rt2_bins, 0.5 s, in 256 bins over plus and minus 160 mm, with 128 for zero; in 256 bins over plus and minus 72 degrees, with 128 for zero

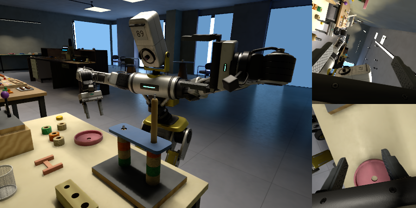R 306 -215 190, 10 33 -94, 95 -32 -2, 64. L 480 343 499, -1 -100 2, 14 2 99, 110. Base. Camera 972 534 533, -83 -47 -28, -50 87 2

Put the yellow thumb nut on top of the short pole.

0 102 35 106 121 131 123 107 128 128 128 128 128 128 0 128 128 128
